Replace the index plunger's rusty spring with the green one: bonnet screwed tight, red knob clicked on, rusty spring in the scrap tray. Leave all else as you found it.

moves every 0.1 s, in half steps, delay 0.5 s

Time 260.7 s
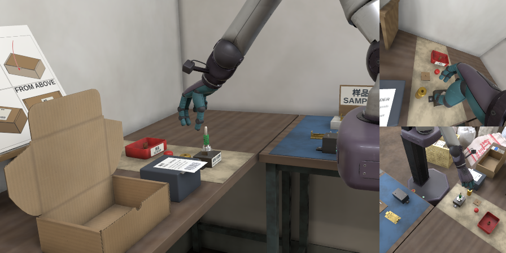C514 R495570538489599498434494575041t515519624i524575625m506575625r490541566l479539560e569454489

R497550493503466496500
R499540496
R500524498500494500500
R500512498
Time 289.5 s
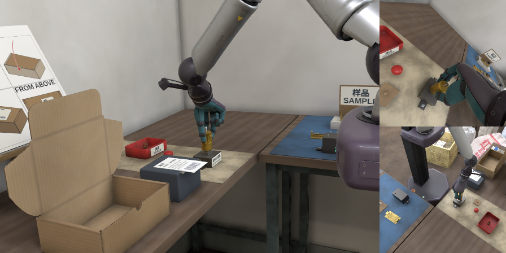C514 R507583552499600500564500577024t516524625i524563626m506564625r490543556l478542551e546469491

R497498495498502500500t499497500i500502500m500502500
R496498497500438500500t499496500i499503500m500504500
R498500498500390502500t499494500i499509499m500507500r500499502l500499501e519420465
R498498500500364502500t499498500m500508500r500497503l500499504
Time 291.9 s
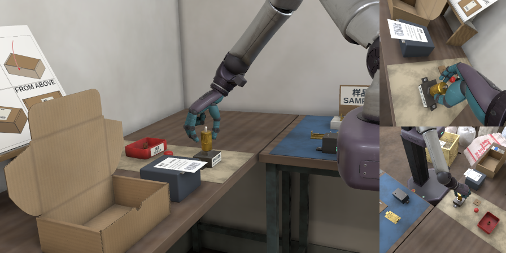C514 R505583551500600501410500455039t516519624i523573625m506573625r490540566l479539560e568478510

Ri500495500m500495500
Rt501509499i500497500m500497499l500500499
Rt501520496i499493498m500494497r500500497l501500497
Rt502529492i499489496m500490495
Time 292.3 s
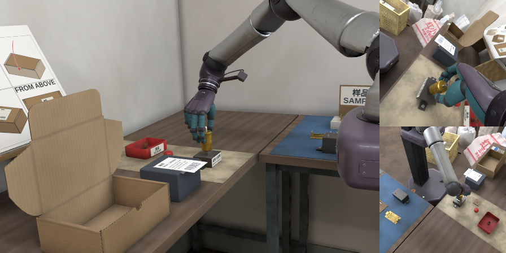C514 R505584551499600500462500407034t515519625i523568625m506568625r490540566l479539560e558494514

R501498496500504500500t503529491i498487495m500488495r500500497
R501498496500542500500t503530490i498485495m500487495r500500497l501500497
R501498496500586500500
R500498498500622500500r500500497
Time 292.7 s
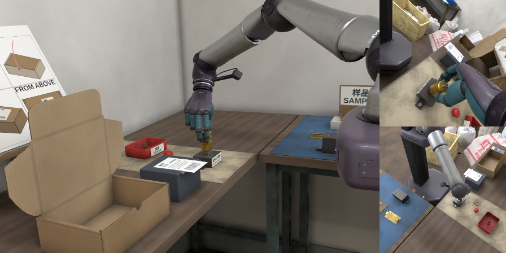C514 R506583551500600500475500403025t515523624i523564625m506563624r490540564l479539558e556497514

R500498498500640500500t504530490r500500497l500500498e566390474
R501498496500646500500
R501498496500650500500
R503498496500650500500t505529491i498488496m499489496r500501498l500501498
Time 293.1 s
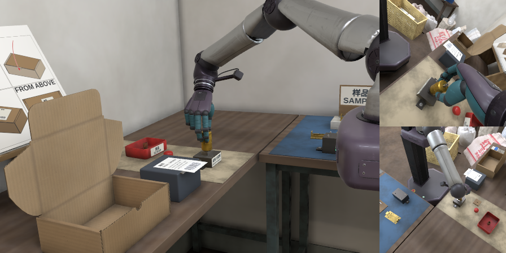C514 R506584551500600500458500409024t514524624i524563625m507563624r490540561l479539555e559493514

R503498496500650500500t505527492i498490497m499490496
R503498494500650500500t505525492m499491496
R503498494500648500500t505523493i499491497m499492496r499501499l500501499
R503500493500640500500t506522494i499492497m499492497
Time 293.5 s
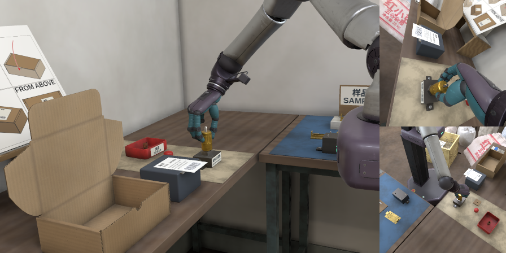C514 R505584552500600500403500476024t513523624i524562625m507562624r490540559l479539553e569476509

R503498493502630500500t506523494i499491497r500501499e406470427
R501498494502628498500t507528491i498488496m500489495r500502499l500501500e408486438
R501498494502634498500t507530490i498486495m500487494
R501498494500642498500
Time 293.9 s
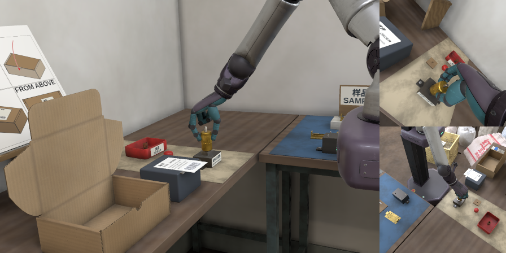C514 R506584552500600499412500547024t513523624i523563625m506562625r490541557l479540551e570464501

R500498492498646498500
R500498492498646500500m500488495
R500498490498648500500t507531490
R498498491498648500500t507529490i498487496
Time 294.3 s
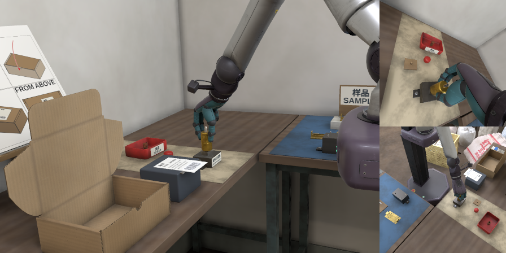C514 R506584553499600501476499597024t514524624i523563625m506562624r490543556l478542551e557461491

R498500491498648500500
R496500491498626498500t507526492i498488496m499489496
R495498493498584500500t506524493
Rt505523493m500489496
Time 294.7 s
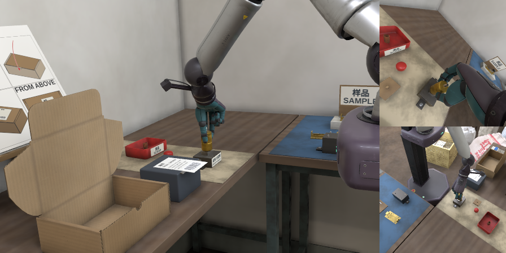C514 R507584552499600500546500589024t514524624i524563625m506563625r490543556l478542551e547468491

Rt503521494
Rm500490496
Rm500489495
R500498498500500500500t501521493
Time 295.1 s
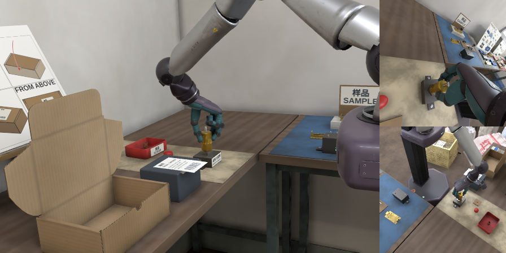C514 R507584551500600500593500537024t517525624i524565626m505563625r490543556l478542551e539481495

hold
hold
hold
R502498498500500500500
hold
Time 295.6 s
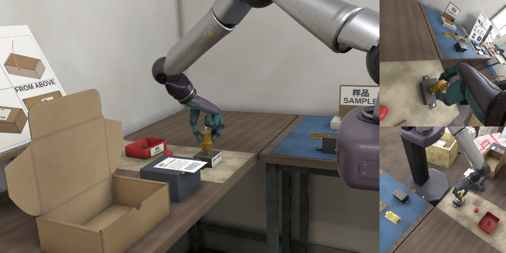C514 R507584551501600500595499531024t518525624i524565625m506563625r490543556l478542551e539482496

hold
Rt500522494m499490496
R500498498
R500498498500496500500t500511497i499493498m500495498
R496498497500492502500t501500500i500500501m501500500
R496498499500466502500t500498500i500502500m501502500
R496498499500428502500t500496500i500504500m500504500
R498500502500394502500t499495500i500506499m500508500r500499502l500499501
R498498500500374502500t498497500m500508500r500497503l500500503
R500498498502368500500t498500500m500506500r500498506l500499504
R501498496502364500500t498501500m500502500r500499504e553432477
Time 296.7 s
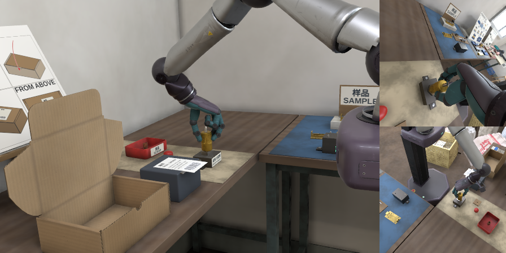C514 R507584551501600500593500536027t518524624i524567626m506565625r490543556l478542551e539481495

R501498496500364500500i500499500m500499500l501498505
R501498496500364500500i500499500r500500502
R501498496500364502500r500500502
R503500494500364502500r500500502l500500502
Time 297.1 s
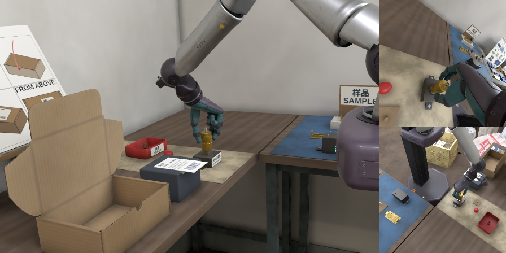C514 R506584552500600500554500584038t516520624i524573625m506573625r490540559l478541554e546470492

R503500493498364502500r500500502
R505500493498364500500r500500502
R505498495498364500500r500500502e572528558
R505498497500364500500
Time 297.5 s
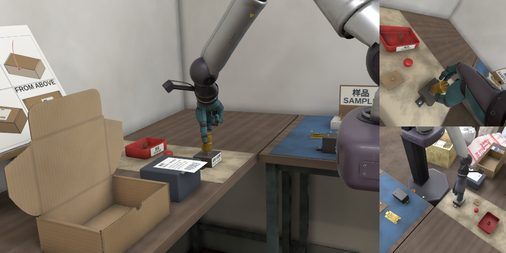C514 R506583552500600501490500600037t515521624i524572625m506573625r490540563l478539558e555462491

R506498499500364502500e525552552
R506500499500364502500
R508500501500366502500
R506498501500366502500t499501500
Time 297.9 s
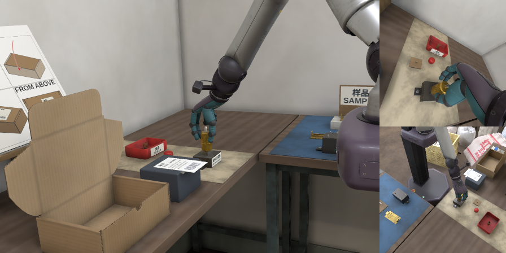C514 R505584551501600500418501557037t515521624i524572625m506572625r490540565l478539560e568463499

R506498501498364500500
R506500501498364500500t498502500
R504500501498370500500t498503500
R504500501500382500500
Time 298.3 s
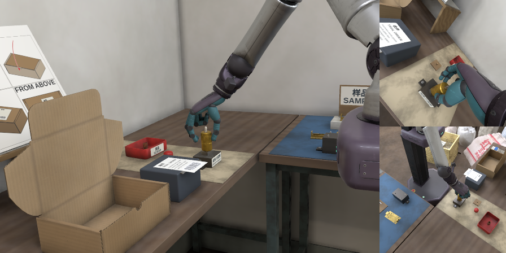C514 R505584551500600500401500485038t516520624i524572625m506572625r490540566l478539560e570472507

R502498500500410500500
R502498498500444498500
hold
hold
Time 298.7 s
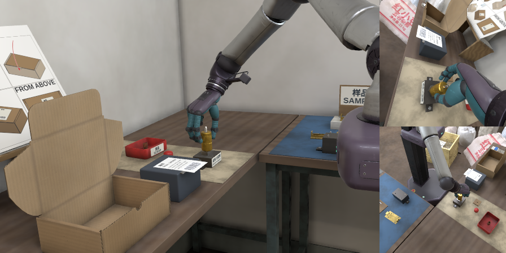C514 R506584551500600500432500427038t515520625i524572625m506572625r490540566l478539560e564488513

R500498498500498500500t500501500i500495500m500495500
Rt501501500
Ri500495500m500495500
R500500498i500495500m500495500
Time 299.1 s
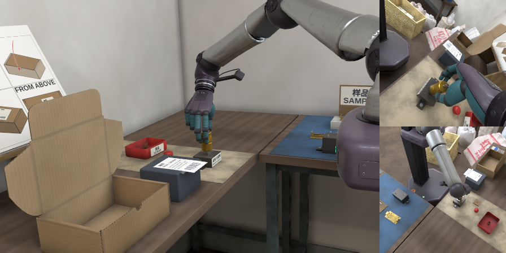C514 R506584551500600500473500404036t514521625i524572625m506572625r490540566l478539560e557497514

Rt500503499i499500500m500499500
Rt501512498i499496499m500497499r500500499l501500499
R500498498t502525493i498491497m500492496r500500497l501500497
Rt504537486i498484494m499485493
